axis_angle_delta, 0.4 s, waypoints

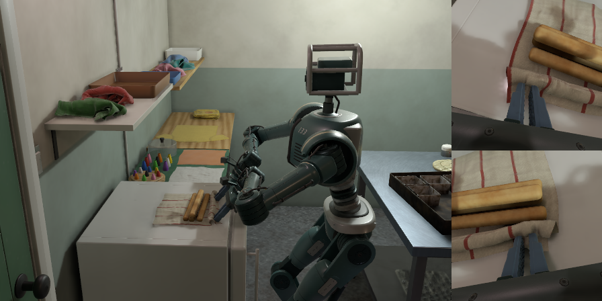R 435 -67 17, 65 8 -76, 10 -99 -1, 9. L 420 114 17, 64 8 -77, 13 -99 0, 8. Base. Camera 280 1583 773, 7 -95 -32, -100 -8 0

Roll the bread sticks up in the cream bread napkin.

right position: -0.1 0.3 -0.1; rotation: 0.06 1.00 -0.05 0.1; gripper: 0.6
left position: 0.0 -0.3 -0.2; rotation: -0.96 0.29 0.00 0.3; gripper: 0.7
base: 0.0 0.0 0.0
